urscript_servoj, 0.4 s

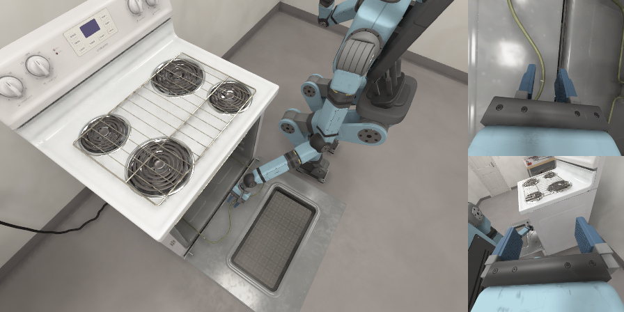R joints 43 16 -20 139 -108 73 9, 398 -55 818, 23 97 -13, 97 -23 -4, 94. L joints -10 11 50 66 -10 -31 -127, 231 799 65, 18 65 -74, 98 -6 18, 36. Torso joints 145. Camera 24 1168 1354, 25 -42 -87, -83 -55 3
servoj([0.7561, 0.2790, -0.3533, 2.4267, -1.8870, 1.2703, 0.1503]) # right
rq_move(0) # right
servoj([-0.1675, 0.2006, 0.8707, 1.1448, -0.1724, -0.5414, -2.2203]) # left
rq_move(157) # left
set_torso([0.145])

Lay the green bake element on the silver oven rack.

servoj([-0.1520, 0.2005, 0.8783, 1.1290, -0.2123, -0.5321, -2.2093]) # left
